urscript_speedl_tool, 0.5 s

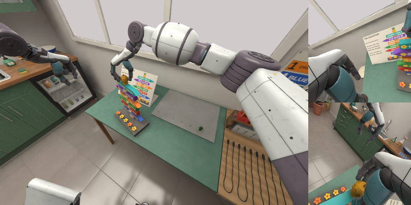R -178 335 533, 1 100 -1, -100 1 8, 46, tips 21 25 153, 34 91 154, 9 92 154. L -456 313 488, 0 100 0, -4 0 -100, 26, tips 22 -26 153, 22 -90 155, 9 -55 93. Base. Head 12 46. Camera 751, 0 71 70, 100 0 0

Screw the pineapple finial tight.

speedl(in_tool([-0.002, 0.001, 0.000, 0.00, 0.01, 0.11]), a=5) # right
rq_move(181) # right
set_thumb([0.001, 0.011, 0.000]) # right
set_index([0.000, -0.013, 0.000]) # right
set_middle([0.000, -0.017, 0.001]) # right
speedl(in_tool([0.000, 0.000, 0.000, 0.00, 0.00, 0.00]), a=5) # left
rq_move(200) # left
set_thumb([0.000, 0.000, 0.000]) # left
set_index([0.000, 0.000, 0.000]) # left
set_middle([0.000, 0.000, 0.000]) # left
set_base([0.000, 0.000, 0.000])
set_head([0.00, 0.00])
